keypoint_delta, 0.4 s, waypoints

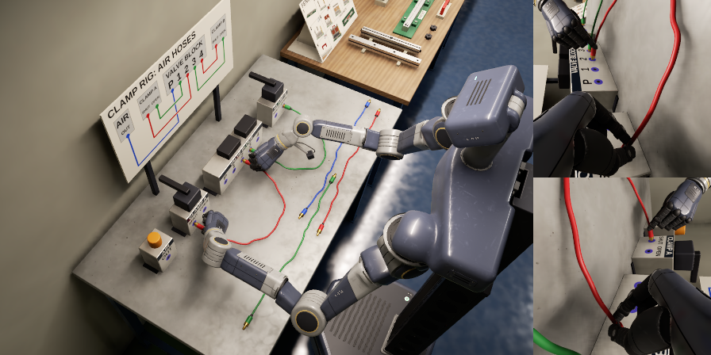R -18 1309 965, -58 75 31, -47 -1 -88, 0, tips 16 36 124, 18 53 126, 7 45 63, -10 41 57, -22 41 52. L -165 1308 705, -57 76 31, -48 0 -88, 0, tips 16 -37 125, 17 -55 126, 6 -45 63, -10 -42 56, -22 -41 51. Base. Camera 1357, 2 82 57, 100 -2 0

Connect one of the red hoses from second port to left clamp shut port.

R494497502499500500500500500t501514495i501486494m500500500r499501499l500501499 L494497504500500501500500501t501484495i503515494m500500500r500500500l500500500 B500500500
